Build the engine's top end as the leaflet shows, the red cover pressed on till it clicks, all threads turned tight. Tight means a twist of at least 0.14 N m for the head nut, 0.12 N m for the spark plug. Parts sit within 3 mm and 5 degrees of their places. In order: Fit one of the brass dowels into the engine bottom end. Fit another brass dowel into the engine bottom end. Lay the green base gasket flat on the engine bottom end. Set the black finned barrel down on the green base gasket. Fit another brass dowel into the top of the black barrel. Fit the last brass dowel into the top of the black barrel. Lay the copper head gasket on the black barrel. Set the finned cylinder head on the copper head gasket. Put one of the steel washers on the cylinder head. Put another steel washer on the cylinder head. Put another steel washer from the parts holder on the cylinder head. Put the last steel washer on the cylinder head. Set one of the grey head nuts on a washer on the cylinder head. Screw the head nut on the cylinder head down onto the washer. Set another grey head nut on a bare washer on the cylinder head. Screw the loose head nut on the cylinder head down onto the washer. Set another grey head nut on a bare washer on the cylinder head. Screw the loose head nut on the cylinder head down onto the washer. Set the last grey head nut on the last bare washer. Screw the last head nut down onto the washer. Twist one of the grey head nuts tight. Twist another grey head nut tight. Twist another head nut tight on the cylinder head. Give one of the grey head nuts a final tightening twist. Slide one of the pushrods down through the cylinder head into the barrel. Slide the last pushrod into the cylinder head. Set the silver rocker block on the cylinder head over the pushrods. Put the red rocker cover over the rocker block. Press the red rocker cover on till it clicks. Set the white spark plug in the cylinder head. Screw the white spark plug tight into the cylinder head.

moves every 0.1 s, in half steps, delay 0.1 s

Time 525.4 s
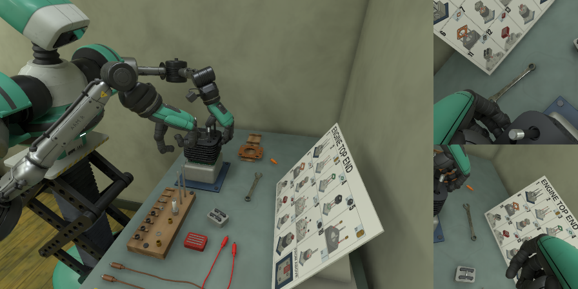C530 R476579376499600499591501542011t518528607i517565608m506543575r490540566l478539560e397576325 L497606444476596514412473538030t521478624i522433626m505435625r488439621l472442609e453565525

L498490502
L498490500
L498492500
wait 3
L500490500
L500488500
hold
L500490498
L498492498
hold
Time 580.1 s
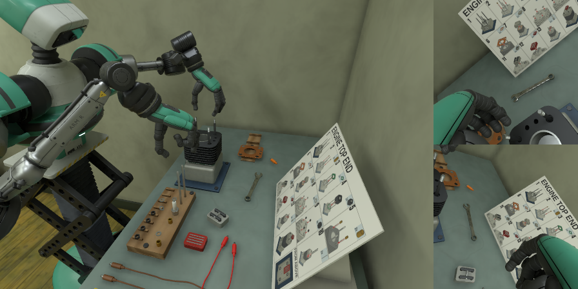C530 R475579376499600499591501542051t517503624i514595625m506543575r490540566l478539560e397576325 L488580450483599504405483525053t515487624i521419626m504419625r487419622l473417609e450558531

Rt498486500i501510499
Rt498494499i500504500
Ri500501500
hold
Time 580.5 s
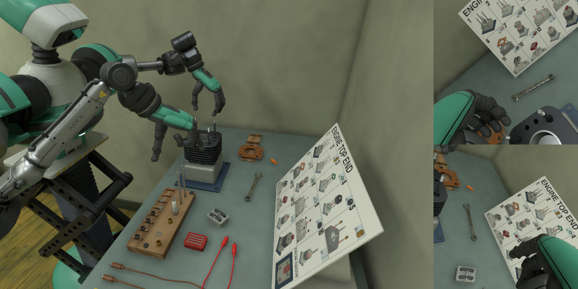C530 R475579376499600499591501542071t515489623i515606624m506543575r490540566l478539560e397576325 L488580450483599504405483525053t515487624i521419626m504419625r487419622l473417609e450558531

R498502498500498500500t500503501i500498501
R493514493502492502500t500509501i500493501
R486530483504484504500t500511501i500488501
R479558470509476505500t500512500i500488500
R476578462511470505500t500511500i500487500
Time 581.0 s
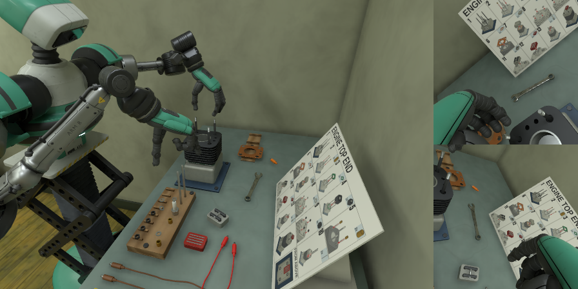C530 R474582374498600500588502547059t515496625i515597625m506543575r490540566l478539560e394578324 L488580450483599504405483525053t515487624i521419626m504419625r487419622l473417609e450558531

R473590459511466507500t500512500i500487500
R473590459509466507500t500514500i500486500
R475588458509466509500t500512500i500487500
R476588460509466509500t500511500i500488500
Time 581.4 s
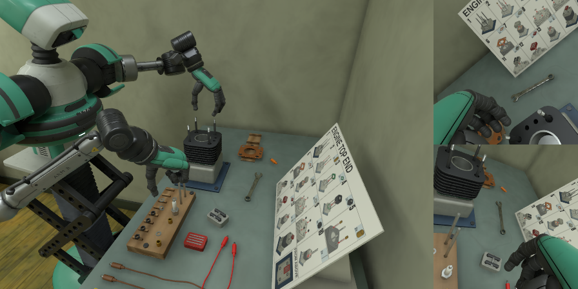C530 R468599366493600506575501566036t515511625i515581625m506543575r490540566l478539560e383584321 L488579450483599504405483525053t515487624i521419626m504419625r487419622l473417609e450558531

R476590460511464507500t500509500i500489500
R474590461511466507500t500509500i500496500
R476580464509470507500t500509500i500496500
R481566470507474505500t500504500i500496500
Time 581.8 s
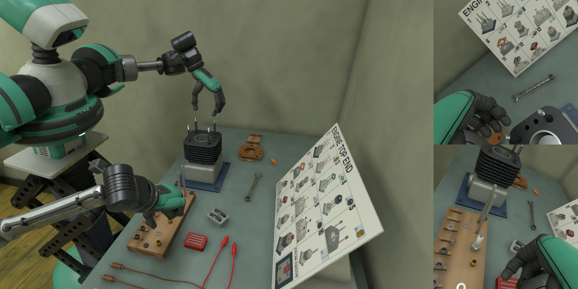C530 R463618358485598511557499582017t515523625i515568625m506543574r490540566l478539560e378589322 L488580450483599504405483525053t515487624i521419626m504419625r487419622l473417609e450558531

R488546479504480504500i500498500
R493526489502486504500t501508498i501491498m500500499r500500499l501500499
R498510496500492502500t500502500i500499500m499500500r499500500l501500500
Rt501510498i501491498m500500499r500500499l500500499
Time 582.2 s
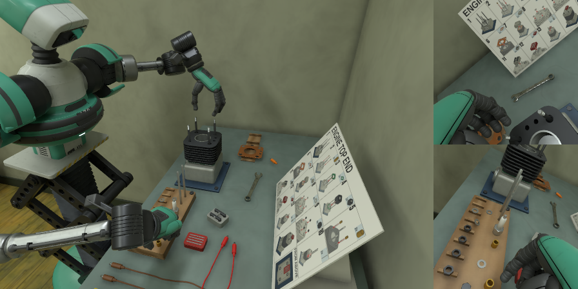C530 R459628353480597513544497590010t515528624i515564625m506543574r490540566l479539559e379591324 L488580450483599504405483525053t515487624i521419626m504419625r487419622l473417609e450558531

Rt499498501i499503501m500501500r500500501l500500501
hold
Rm500500501
hold
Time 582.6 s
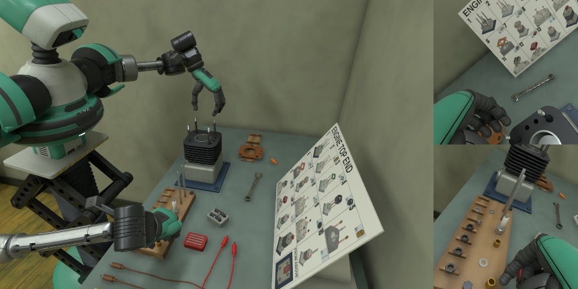C530 R459628353480597513542497591006t515532624i515562625m506544574r490540566l479539560e380591324 L488579450483599504405483525053t515487624i521419626m504419625r487419622l473417609e450558531

Rt500499500
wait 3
R497510510500494500500
R496518521502490500500
R497524527502488500500
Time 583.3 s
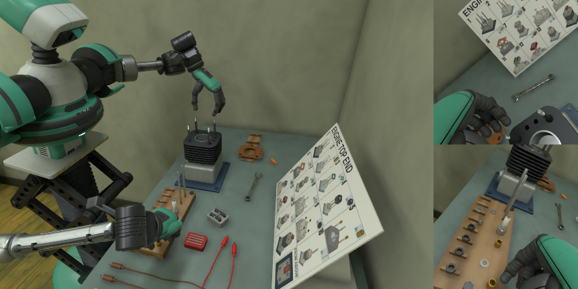C530 R459630355479597512540497592009t515529625i515564625m506544575r490540566l479539560e380592324 L488579450483599504405483525053t515487624i521419626m504419625r487419622l473417609e450558531

R497526525502488500500
R498528514
R498524504500496500500
R500514502
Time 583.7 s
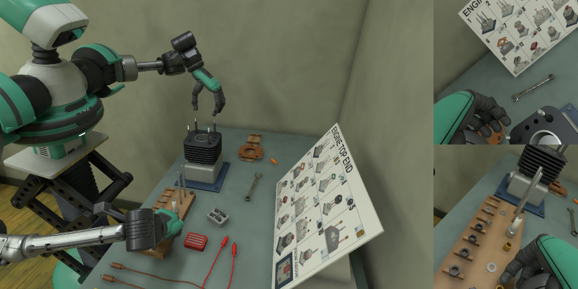C530 R459635358478597512534496594009t515529625i515564625m506544575r490540566l479539560e382594327 L488580450483599504405483525053t515487624i521419626m504419625r487419622l473417609e450558531

hold
R500500500
hold
Rt500504500i500498500
Rt500506500i500495500
hold
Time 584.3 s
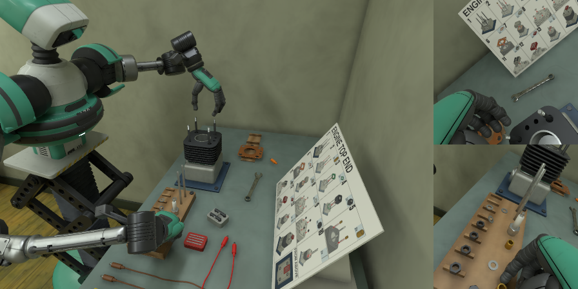C530 R459637359479597512533496594008t515530625i515564625m506544575r490540566l479539560e382595327 L488580450483599504405483525053t515487624i521419626m504419625r487419622l473417609e450558531

Rt500505500i501495500
Rt500501500i500499500
Rt501505498i501495498m500500499r500500499l500500499
R498500500t501509497i501491497m500500497r500500497l501500497
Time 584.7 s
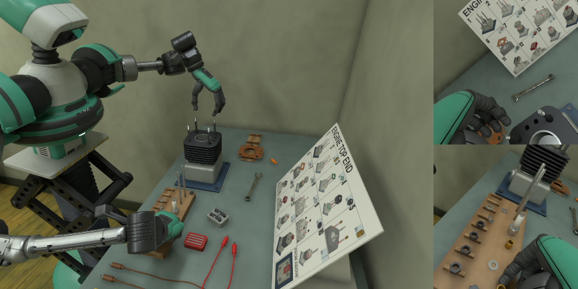C530 R459636359479597512534496594002t515534625i516560626m506543575r490540566l479539560e382595327 L488580450483599504405483525053t515487624i521419626m504419625r487419622l473417609e450558531

hold
Rm500500497r500500497
Rm500500497r500500497l501500497
Rm500500497r500500497
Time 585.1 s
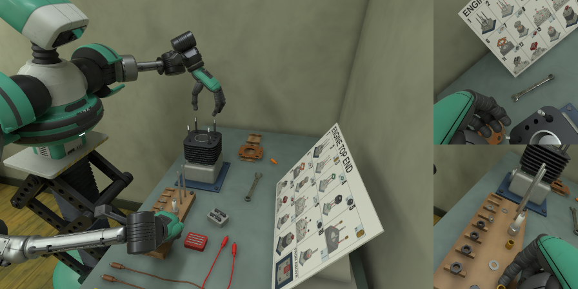C530 R458637359479597512534496594001t515535624i516559625m506544572r490540563l479539557e382595327 L488580450483599504405483525053t515487624i521419626m504419625r487419622l473417609e450558531

Rt501509497m500500497r500500497
Rm500500497r500500497l500500498
R500496502 L500496502500500498500
R499476508500504500500m500500497r500501497l500501498 L507480509500504496500
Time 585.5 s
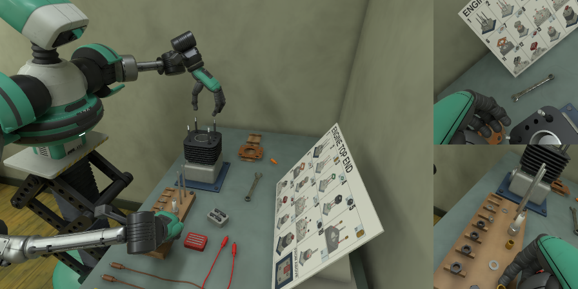C530 R458637359479597512534496594001t515535624i516559625m507544568r491540560l480539554e382595327 L488580450483599504405483525053t515487624i521419626m504419625r487419622l473417609e450558531

R496454519500508500500 L514460517497506494500
R495438543500518500500m500500497l500501499 L519438528497510490500
R494430569500528500500 L524424536496514486500
R491428583500534500500m500501498r499501499l500501499e482488486 L526414539494514487500
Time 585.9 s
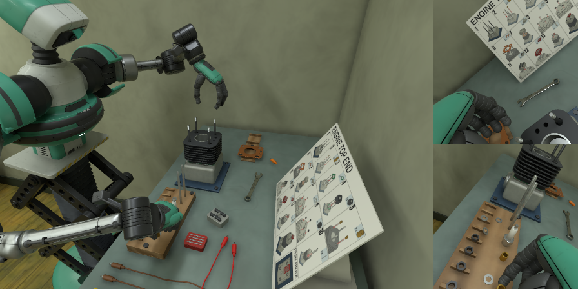C530 R458629363479597513540496592001t515536624i516559625m507544565r491541557l479540552e380593325 L491572453488599503405487529053t515487624i521419626m504419625r487419622l473417609e449556533

R491428585500534500500e491488487 L526414539494514487500
R494430587502534500500e501490494 L524424536497512488500e491476511
R494430587502536500500 L521436530497508492500e494476505
R496430589502536500500t501508498m500500499r500502499l500501499 L517450522497506494500
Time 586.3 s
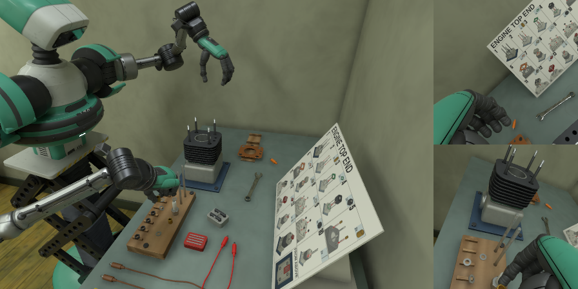C530 R457614381483597517560497580001t515536624i516559625m507545563r490541557l479541551e378591323 L497555461497600501408497539053t515487624i521419626m504419625r487419622l473417609e446552536

R496432589502536500500 L510466515
R498430591502536500500 L505482508500502498500
R500432591500536502500
R504436592500538502500
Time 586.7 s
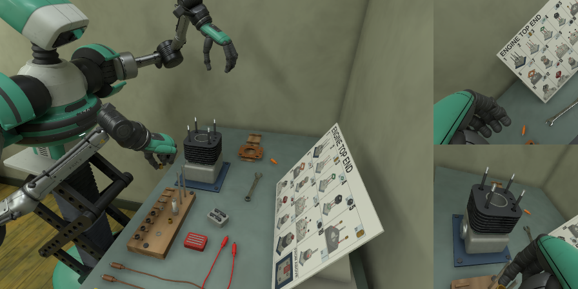C530 R457600400489597521579496562001t515535624i516559625m507545563r490543556l478542551e386590326 L499547464500600500409500542053t515487624i521419626m504419625r487419622l473417609e446549536

R508440594502538500500
R517448597502538500500
R525456600500538500500
R533468603500538500500
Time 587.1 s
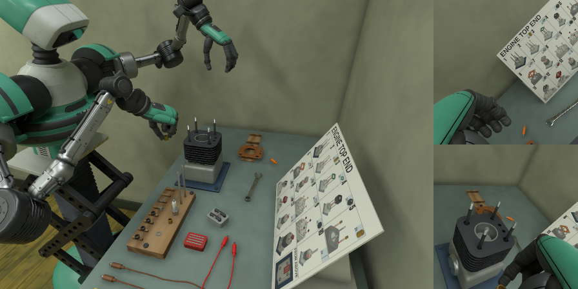C530 R459588419494597523592496538001t515535624i516559625m507545563r490543556l478542551e404588336 L499547464500600500409500542053t515487624i521419626m504419625r487419622l473417609e446549536

R541478602500538500500
R545488602500538500500e571456595
R547494599500536500500e561432582
R546498588500532498500e546428571
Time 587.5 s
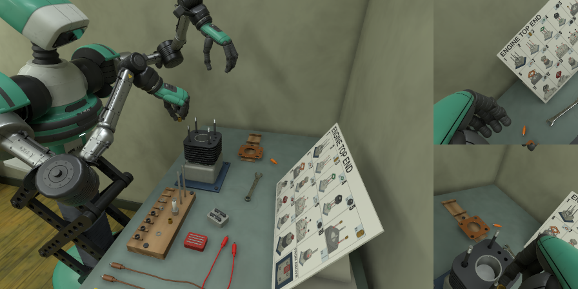C530 R468583440500597523599497512001t515535624i516559625m507545563r490543556l478542551e422580356 L500547464500600500409500542053t515487624i521419626m504419625r487419622l473417609e446549536

R542500572500526498500e532450569
R527510547502518500500e516482551
R515518523502510500500
R507514505
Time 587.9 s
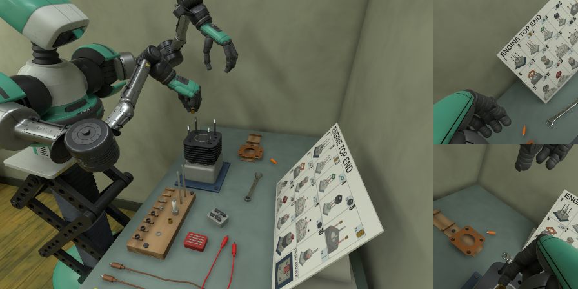C530 R477583456505597522600496493001t515535624i516559625m507545563r490543556l478542551e430570370 L500547465500600500409500542053t515487624i521419626m504419625r487419622l473417609e446549536

hold
hold
R498500500
hold
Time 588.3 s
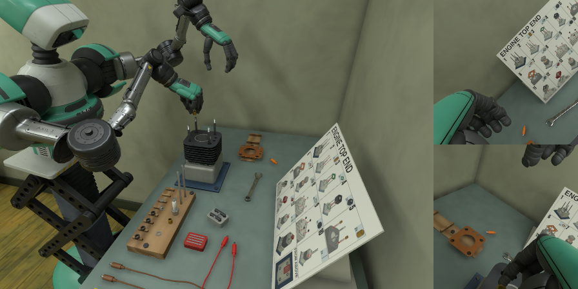C530 R478585456506597522600496491001t515535624i516559625m507545563r490543556l478542551e430570371 L500547464500600500409500542053t515487624i521419626m504419625r487419622l473417609e446549536

hold
R500502500
R502506500500500498500
R502510500
R502510498
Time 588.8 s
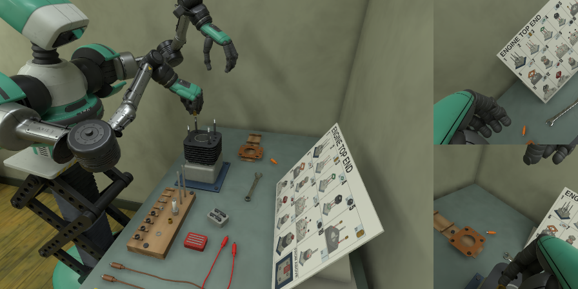C530 R478586457507597522600495491001t515535624i516559625m507545563r490543556l478542551e430571371 L500547464500600500409500542053t515487624i521419626m504419625r487419622l473417609e446549536

R500508498
R500508500
R500508500
R500510500
